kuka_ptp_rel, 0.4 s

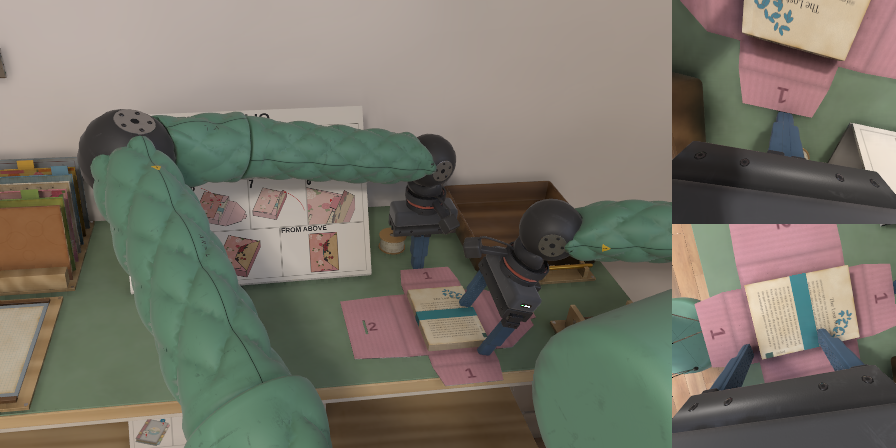R joints 102 27 -100 117 -83 60 -23, 624 113 23, 1 37 -93, 93 33 15, 90. L joints 113 43 -118 103 104 -75 74, 786 221 12, 0 0 -100, -34 94 0, 0. Torso joints 447. Camera -221 202 733, 83 14 -54, 19 -98 3

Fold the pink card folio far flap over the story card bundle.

R: GRIP(90.0)
L: PTP_REL {A1 0.20, A2 0.13, A3 0.34, A4 0.23, A5 0.61, A6 -0.65, A7 0.08}
L: GRIP(0.2)
